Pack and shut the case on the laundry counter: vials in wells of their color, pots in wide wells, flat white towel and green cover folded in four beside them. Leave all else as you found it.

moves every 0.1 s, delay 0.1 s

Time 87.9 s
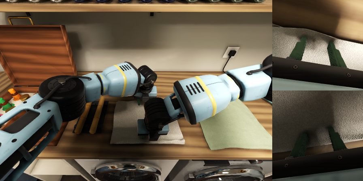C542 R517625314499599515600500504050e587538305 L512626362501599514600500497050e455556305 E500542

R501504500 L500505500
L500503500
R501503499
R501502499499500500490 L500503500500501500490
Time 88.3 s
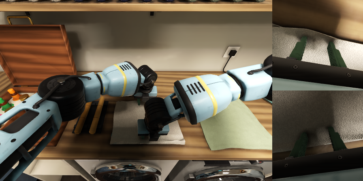C542 R517625313499599515600501504050e587537304 L512626361501599514600500497050e454555305 E500542

R501503500499500500490 L500502500500501500490
R500503500500500500490 L500502500500500500490
R500502500500500500490 L499503500500500500490
R500503500500500500490 L499503500499500500490
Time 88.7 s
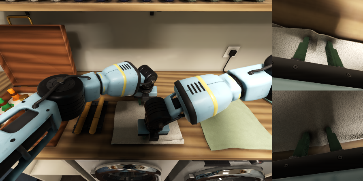C542 R517625313499599514600501504032e587537304 L512626361500599514600500496033e454555305 E500542

R501503500500500500490 L499503500499500500490
R501503500499500500490 L500503500500500500490
R501503500499500499490 L500503501500500500490
R500503500500500499490 L500503501500500500490
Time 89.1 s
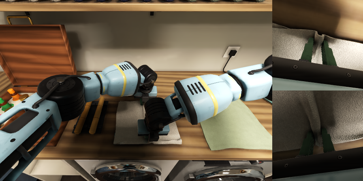C542 R517625313499599514600501504015e587537304 L512626361501599514600500496014e454555305 E500542

R500503500500500500493 L499504500500499500494
R500503500500500500493 L499504500500499500494
R501503500500500500495
R500503500499500500495
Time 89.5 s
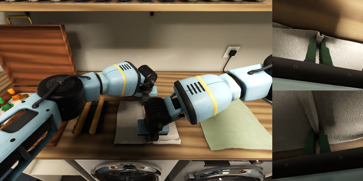C542 R517625313499599515600500504008e587537304 L512626361501599514600500497009e454555305 E500542

hold
hold
R500487500500500500500 L499487501
R500471500 L499471501
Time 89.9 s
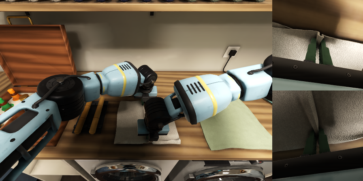C542 R517623313499599514600500504008e587536304 L512624361501599514600500497008e454554305 E500542

R500462500 L499461500500500500500
R500463499 L500461499
R500463500 L501462500
R500463501e502478493 L502462501
